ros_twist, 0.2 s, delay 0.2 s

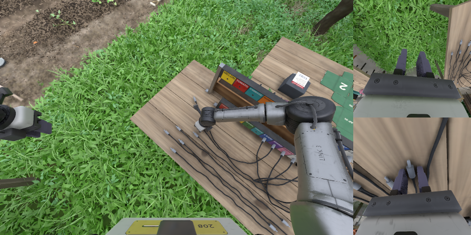R 436 -150 13, 0 0 -100, 59 -81 0, 25. L 330 451 333, 0 0 -100, 34 -94 0, 25. Base. Head 0 69. Camera 216 0 740, 36 0 -93, 0 -100 0

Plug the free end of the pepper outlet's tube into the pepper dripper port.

right_twist: {linear: {x: 0.000, y: 0.000, z: 0.000}, angular: {x: 0.00, y: 0.00, z: 0.00}}
right_gripper: {position: 0.000}
left_twist: {linear: {x: 0.000, y: 0.000, z: 0.000}, angular: {x: 0.00, y: 0.00, z: 0.00}}
left_gripper: {position: 0.025}
cmd_vel: {linear: {x: 0.000, y: 0.000}, angular: {z: 0.00}}
head: {pan: 0.00, tilt: 0.00}
